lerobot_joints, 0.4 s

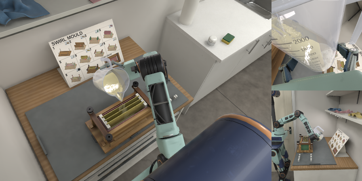R joints 18 60 -23 83 -96 -98 -17, 602 -60 178, 33 90 -29, 65 1 76, 127. Torso joints 447. Base. Camera -1 267 1052, 42 -39 -82, -60 -80 8
{"j1.pos": 18.2, "j2.pos": 59.8, "j3.pos": -22.7, "j4.pos": 82.8, "j5.pos": -96.1, "j6.pos": -97.7, "j7.pos": -17.0, "grip.pos": 92, "t1.pos": 447.5, "forward.pos": 0.0, "left.pos": 0.0, "turn_left.pos": 0.0}

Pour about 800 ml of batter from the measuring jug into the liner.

{"j1.pos": 18.2, "j2.pos": 59.8, "j3.pos": -22.7, "j4.pos": 82.8, "j5.pos": -96.2, "j6.pos": -97.8, "j7.pos": -16.8, "grip.pos": 85, "t1.pos": 447.6, "forward.pos": 0.0, "left.pos": -0.1, "turn_left.pos": 0.0}
